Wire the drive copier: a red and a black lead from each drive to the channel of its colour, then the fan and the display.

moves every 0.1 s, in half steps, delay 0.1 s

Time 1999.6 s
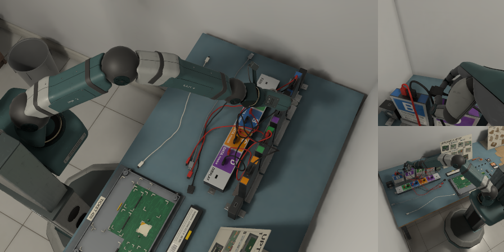C563 R556809428537576553583499444008t517530607i518563608m506545563e438723406

R496478498500500500500
hold
hold
hold
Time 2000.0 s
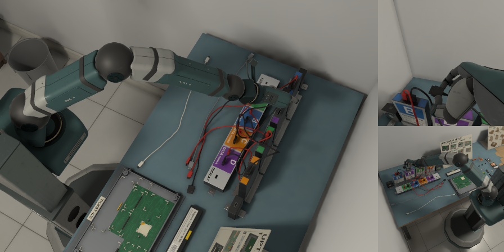C563 R555806428537576553583499444008t517530607i518563608m506545563e437721406

R498500501
B496500500
B485500500
B469500500
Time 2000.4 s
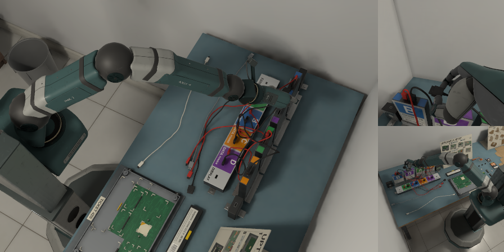C563 R554807427537576553583499444008t517530607i518563608m506545563e435721404

R496496495 B456500500
B450500500
B454500500
B465500500
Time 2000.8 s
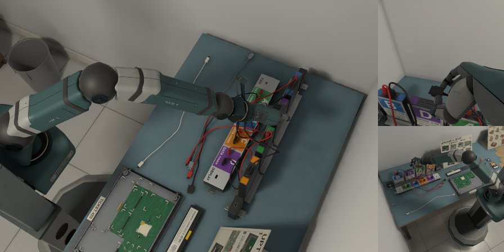C563 R544806409537576553583499444008t517530607i518563608m506545563e426721387

B481500500
hold
hold
hold
